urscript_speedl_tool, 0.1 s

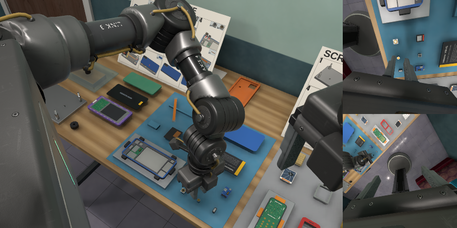R 161 305 159, 0 100 0, 43 0 -90, 110. L 66 740 418, -1 100 0, 83 0 55, 22. Base. Camera 787, -1 73 69, 100 1 0

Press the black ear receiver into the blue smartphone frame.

speedl(in_tool([0.000, 0.000, 0.000, 0.00, 0.00, 0.00]), a=5) # right
rq_move(0) # right
speedl(in_tool([-0.161, 0.027, 0.024, -0.07, -0.04, -0.86]), a=5) # left
rq_move(204) # left
set_base([0.000, 0.000, 0.00])
